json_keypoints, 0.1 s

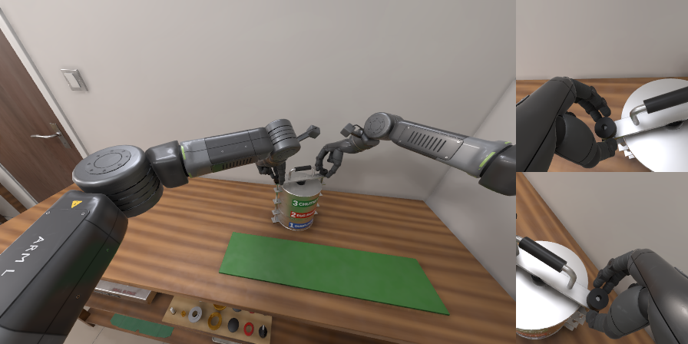R 636 -247 215, -9 22 -97, 94 35 -1, 31, tips 15 24 125, 24 70 126, 6 70 125, -10 41 61, -21 39 57. L 594 -74 215, 9 -22 -97, -92 -38 1, 29, tips 15 -25 124, 24 -69 125, 7 -69 125, -10 -41 60, -22 -40 55. Base. Head -1 29. Camera 118 -4 552, 84 -1 -55, -1 -100 0
{"right": {"points": [647.2, -274.0, 331.4, 612.4, -256.2, 215.1, 660.0, -238.6, 214.6], "thumb": [15.3, 24.2, 124.7], "index": [23.9, 70.2, 125.7], "middle": [6.3, 69.7, 125.2], "ring": [-10.1, 41.2, 61.1], "little": [-21.5, 39.4, 57.0]}, "left": {"points": [584.0, -47.6, 331.7, 571.7, -83.9, 215.3, 617.3, -64.9, 215.1], "thumb": [14.6, -24.6, 124.1], "index": [24.1, -68.8, 124.9], "middle": [6.7, -69.4, 125.2], "ring": [-10.1, -41.3, 59.8], "little": [-21.6, -39.8, 54.9]}, "base": [0.0, 0.0, 0.000], "head": [-0.009, 0.513]}

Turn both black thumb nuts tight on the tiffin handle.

{"right": {"points": [654.6, -268.0, 331.8, 615.8, -262.4, 215.6, 655.1, -230.2, 215.1], "thumb": [15.0, 24.4, 124.6], "middle": [6.3, 69.8, 125.1], "ring": [-10.1, 41.2, 63.1], "little": [-20.9, 39.0, 59.2]}, "left": {"points": [575.2, -53.3, 332.5, 574.9, -91.7, 216.1, 612.4, -58.4, 215.8], "thumb": [14.7, -24.6, 124.1], "index": [23.4, -69.3, 125.6], "middle": [6.7, -69.5, 125.2], "ring": [-10.1, -40.2, 64.5], "little": [-20.6, -37.8, 57.9]}}
